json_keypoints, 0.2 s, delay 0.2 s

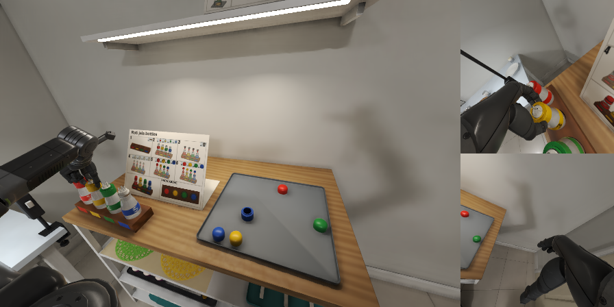R 446 -157 408, 0 0 -100, 100 0 0, 96, tips 15 -12 123, 21 106 124, 4 106 125, -13 107 122, -28 104 102. L 154 800 146, 0 1 -100, 31 -95 -1, 37, tips 15 -20 124, 23 -72 125, 6 -72 125, -10 -43 56, -22 -42 51. Base. Camera 120 61 513, 65 58 -48, 63 -77 -7
{"right": {"points": [445.9, -157.3, 528.5, 388.2, -157.3, 408.3, 504.2, -157.5, 408.6], "thumb": [15.0, -12.1, 123.1], "index": [21.1, 105.7, 124.2], "middle": [4.0, 106.3, 125.3], "ring": [-12.5, 106.7, 121.6], "little": [-28.1, 104.4, 102.2]}, "left": {"points": [153.4, 799.1, 266.4, 162.8, 773.2, 146.2, 145.0, 827.5, 146.7], "thumb": [15.3, -20.1, 124.0], "index": [23.3, -72.1, 125.4], "middle": [5.9, -72.3, 124.6], "ring": [-10.3, -42.7, 56.1], "little": [-22.0, -42.2, 50.6]}, "base": [0.0, 0.0, 0.000]}

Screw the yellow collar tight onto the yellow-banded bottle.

{"right": {"points": [447.0, -158.1, 527.9, 389.3, -158.0, 407.8, 505.3, -158.2, 408.1], "thumb": [14.9, -12.0, 123.1]}, "left": {"points": [155.7, 799.4, 255.9, 161.3, 779.5, 135.8, 149.6, 820.3, 136.0], "thumb": [17.1, -52.1, 113.9], "index": [21.2, -54.8, 120.3], "middle": [5.8, -56.4, 119.1], "ring": [-10.4, -43.0, 56.0], "little": [-21.5, -41.7, 50.9]}, "base": [0.1, 0.0, 0.000]}
